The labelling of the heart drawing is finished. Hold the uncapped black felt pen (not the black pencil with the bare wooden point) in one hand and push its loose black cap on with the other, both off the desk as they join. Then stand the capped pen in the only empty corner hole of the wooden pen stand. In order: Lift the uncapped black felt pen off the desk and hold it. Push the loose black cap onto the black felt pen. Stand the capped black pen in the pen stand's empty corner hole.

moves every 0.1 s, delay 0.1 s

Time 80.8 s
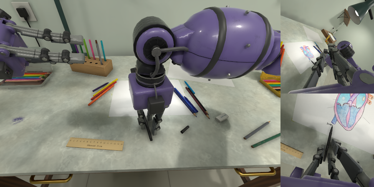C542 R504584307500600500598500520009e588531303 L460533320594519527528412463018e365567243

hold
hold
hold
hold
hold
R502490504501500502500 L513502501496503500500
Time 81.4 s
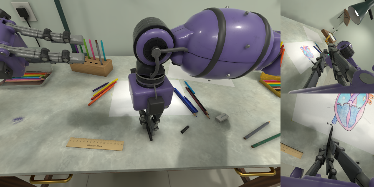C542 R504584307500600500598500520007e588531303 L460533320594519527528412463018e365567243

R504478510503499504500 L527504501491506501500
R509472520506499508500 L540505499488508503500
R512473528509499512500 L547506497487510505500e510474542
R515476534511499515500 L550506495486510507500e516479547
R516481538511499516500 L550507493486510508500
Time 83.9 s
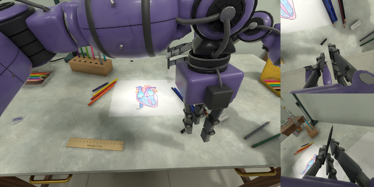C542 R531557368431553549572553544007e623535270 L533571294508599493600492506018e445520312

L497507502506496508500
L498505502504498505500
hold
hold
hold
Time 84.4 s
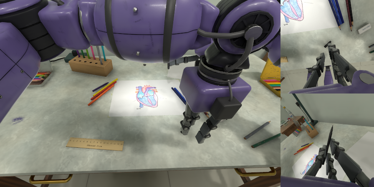C542 R531557368431553549572553544007e623535269 L532574295500600500600500509018e449518311

L497508513
L495516524
L495521522500499500500
L497520514
L499515506
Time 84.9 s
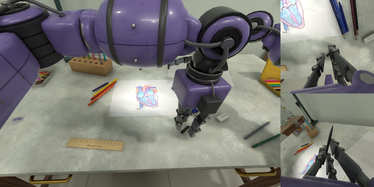C542 R531557368431553549572553544007e623535269 L530580303500600499599500510018e447521312

R500500500 L500510502
L500505500
L500504500
L500504500500500500491
L500504500500500500491
L500504500500500500491
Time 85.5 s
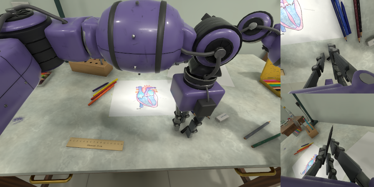C542 R531557368431553549572553544007e623535270 L530583304500600500599500510018e446524312

L500504500500500500492
L501503500
L501503500500501500497
hold
L501503500500500500500
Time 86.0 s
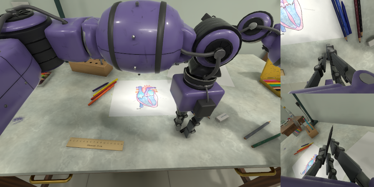C542 R531557368431553549572553544007e623535270 L530584304500600500600500510006e446524312

hold
hold
hold
L500502500
hold
hold
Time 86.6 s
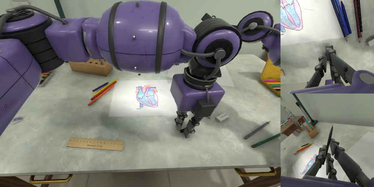C542 R531557368431553549572553544007e623535270 L530584304500600500600500510005e446524312

L496490505500499499500
L492478512501498498500
L485470522503495493500
L478470530505492487500
L473473536505491485500e447496488
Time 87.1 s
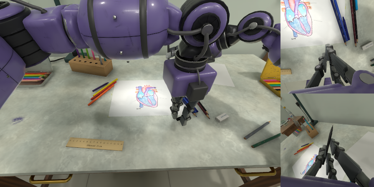C542 R531557368431553549572553544007e623535270 L524572313511599504598489517005e433521310

L473476538505490485500e448498485
L473478539505490485500e451502483
R498501499e500497500 L472480539506490485500e454505481
R488502496 L471481539506490485500e458506480
R476504491 L471482539506490485500e461507479
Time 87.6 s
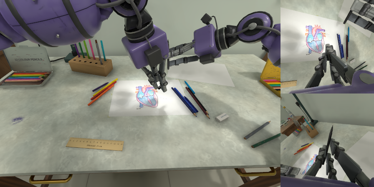C542 R531558368431553549572553544007e623534269 L511562333534593516587462531005e412521303

R464507487 L471483540506490484500e464508478
R457508484 L470484541506490484500
R454508483 L469485540506490485500
R453508483 L469486540506490485500
R453507485 L469486540506490485500
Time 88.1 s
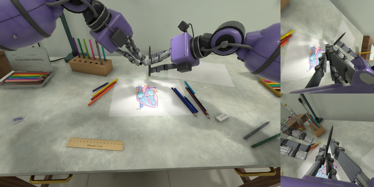C542 R509562360431553549572553544007e618536276 L495553355555577533566436540005e393526292

R454506486 L469488539505490485500
R459505488e477511523 L471491534505491487500
R465502491e479508520 L474494527505492489500
R476500496 L482498516503494492500
R485498500 L488502507502497495500
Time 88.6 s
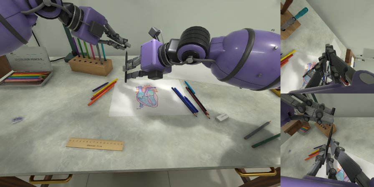C542 R487563354431553549572553544007e607542289 L480547373564559549541419543005e384531284

R494498501 L495503502501498497500
R498498501 L498502501501499499500
hold
R500500500
hold
hold
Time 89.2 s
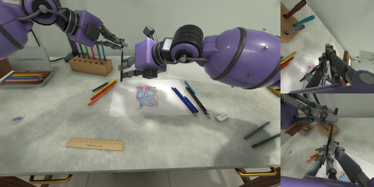C542 R484563355431553549572553544007e603543292 L478548374565556551537417542005e382532282

L501502497496497497500
L501504495492494494500
L500506494494495495500
L500506492e496497495
L500507491e495496493
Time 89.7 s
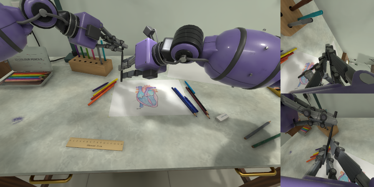C542 R484563355431553549572553544007e603543292 L478550372566556551529419551005e381532281

L500508491
L500508491
R500501500500500500500 L500509491
L500506492
L500507491
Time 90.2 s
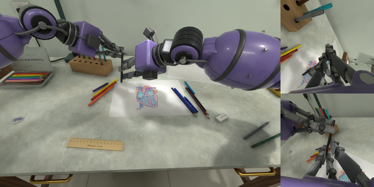C542 R484564354431553549572553544007e604544292 L477554368565555552529418550005e378532277

L501508491
L501508491
L502507492
L502505494
L502502499
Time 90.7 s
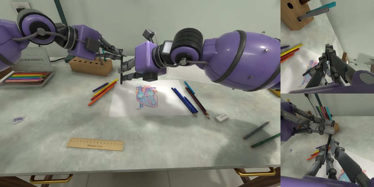C542 R484565353431554548572553545007e604544291 L477555366565554553528418550004e376532275

L502497503
L502495506
L501494506
L500495504
hold
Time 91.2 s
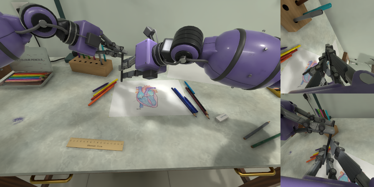C542 R484563355431552550572553544007e604544292 L478554369566556551530419551004e378533278

hold
L500498502
hold
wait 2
Le500491500
Le499482498
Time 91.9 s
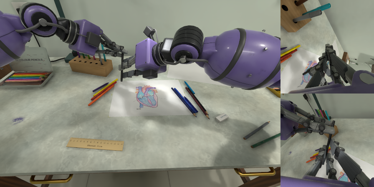C542 R484563355431552550572553544007e604543292 L478553369566556551530419551004e379532278

Le500478497
Le501480498
Le501481498
Le501482498
Le502481498
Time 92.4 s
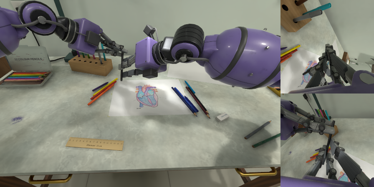C542 R484562355431552550572553544007e604543291 L478553368566556551530419551004e379520276

Re500497499 Le503483498
hold
hold
hold
hold
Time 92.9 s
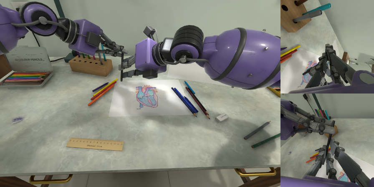C542 R484563355431552550572553544007e604543291 L478553369566556550530419551004e379516276

R500501499500499500523 L499498500
R500501501 L499500500
hold
R500500500
hold
